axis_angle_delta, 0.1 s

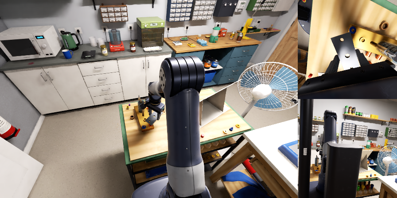R 512 -33 134, -1 0 -100, 79 61 -1, 53. Base. Camera 22 132 759, 71 -19 -68, -25 -97 0

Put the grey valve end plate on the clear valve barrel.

position: 2.4 0.1 1.5; rotation: -0.02 -0.05 1.00 8.5; gripper: 4.4
base: 0.0 0.0 0.0
